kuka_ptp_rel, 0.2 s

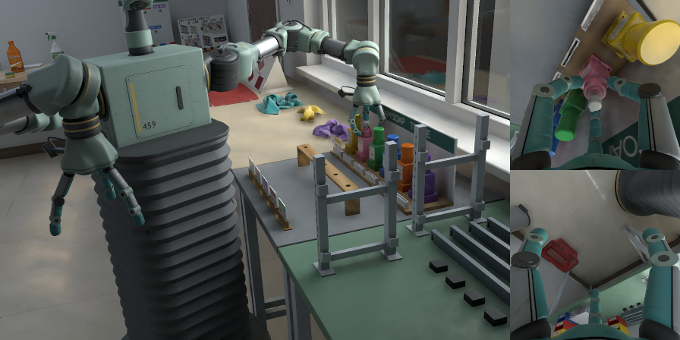R joints 99 55 -80 112 -126 131 101, 437 -284 238, 0 0 -100, 0 100 0, 142, tips 0 -82 147, 71 41 147, -71 41 147. L joints 75 116 -88 101 -113 92 94, 172 657 100, 0 0 -100, -72 69 0, 43, tips 0 30 146, 25 -14 147, -26 -15 147. Torso joints 330. Base. Camera 1283 -484 620, -79 50 -37, 56 82 -9

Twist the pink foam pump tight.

L: GRIP(33.4)
L: SET_thumb({thumb_x 0.0, thumb_y -2.0, thumb_z 0.0})
L: SET_index({index_x -2.0, index_y 0.9, index_z 0.0})
L: SET_middle({middle_x 2.5, middle_y 1.0, middle_z 0.0})
